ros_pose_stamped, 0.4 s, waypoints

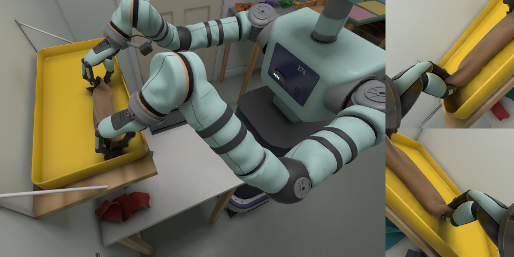R 662 -124 361, 19 2 -98, 98 8 19, 1, tips 14 34 103, 18 48 105, 3 49 105. L 661 90 361, 19 -1 -98, -98 7 -19, 0, tips 13 -36 102, 18 -48 104, 3 -48 104. Base. Camera 613 335 709, -26 -53 -80, -91 41 3
right_pose: {position: {x: 0.6616, y: -0.1237, z: 0.3614}, orientation: {x: 0.676, y: 0.731, z: 0.070, w: 0.064}}
right_gripper: {position: 0.0013}
right_thumb: {thumb_x: 0.0136, thumb_y: 0.0344, thumb_z: 0.1034}
right_index: {index_x: 0.0178, index_y: 0.0479, index_z: 0.1051}
right_middle: {middle_x: 0.0033, middle_y: 0.0488, middle_z: 0.1048}
left_pose: {position: {x: 0.6608, y: 0.0897, z: 0.3615}, orientation: {x: -0.678, y: 0.729, z: -0.068, w: 0.065}}
left_gripper: {position: 0.0000}
left_thumb: {thumb_x: 0.0129, thumb_y: -0.0358, thumb_z: 0.1021}
left_index: {index_x: 0.0181, index_y: -0.0479, index_z: 0.1040}
left_middle: {middle_x: 0.0032, middle_y: -0.0483, middle_z: 0.1037}
base: {forward: 0.0000, left: 0.0000, turn_left: 0.000}

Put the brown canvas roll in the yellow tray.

right_pose: {position: {x: 0.6545, y: -0.1243, z: 0.3580}, orientation: {x: 0.678, y: 0.733, z: 0.043, w: 0.043}}
right_gripper: {position: 0.0002}
right_thumb: {thumb_x: 0.0142, thumb_y: 0.0421, thumb_z: 0.1005}
right_index: {index_x: 0.0170, index_y: 0.0426, index_z: 0.1033}
right_middle: {middle_x: 0.0036, middle_y: 0.0469, middle_z: 0.1037}
left_pose: {position: {x: 0.6539, y: 0.0898, z: 0.3578}, orientation: {x: -0.680, y: 0.731, z: -0.043, w: 0.042}}
left_gripper: {position: 0.0005}
left_thumb: {thumb_x: 0.0137, thumb_y: -0.0397, thumb_z: 0.1008}
left_index: {index_x: 0.0176, index_y: -0.0442, index_z: 0.1028}
left_middle: {middle_x: 0.0033, middle_y: -0.0484, middle_z: 0.1039}
